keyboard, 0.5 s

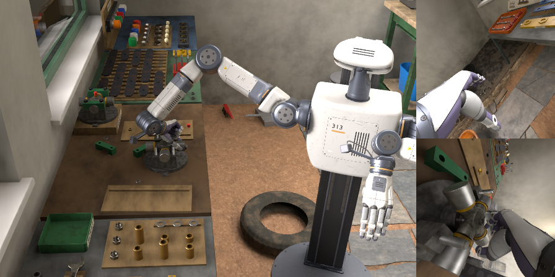R -110 1001 1584, 64 77 5, -8 1 100, 31, tips 15 15 124, 15 79 126, 6 43 74, -10 41 65, -21 39 59. L 442 865 974, 0 100 0, 32 0 95, 96, tips 15 12 123, 21 -106 124, 4 -106 125, -13 -107 122, -28 -104 102. Base. Camera 1085, 0 52 85, 100 -1 0

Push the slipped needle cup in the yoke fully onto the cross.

R> a9 r59 s17 q19 l1 x1
